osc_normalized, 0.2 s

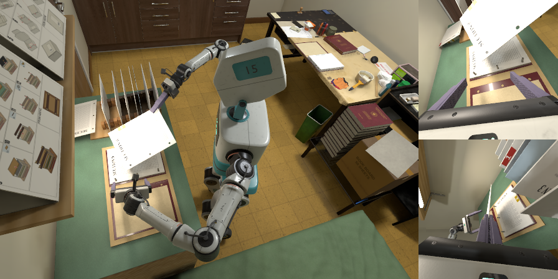R 467 -103 268, 50 75 -44, -15 -43 -89, 2. L 521 235 122, 32 -63 -71, -94 -30 -16, 128. Base. Camera 247 691 1151, -6 -59 -80, -99 -5 12

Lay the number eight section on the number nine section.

[-0.075, 0.046, -0.200, 0.143, 0.006, 0.019, 1.00, 0.000, 0.000, 0.000, 0.000, 0.000, 0.000, -1.00, 0.000, 0.000, 0.000]
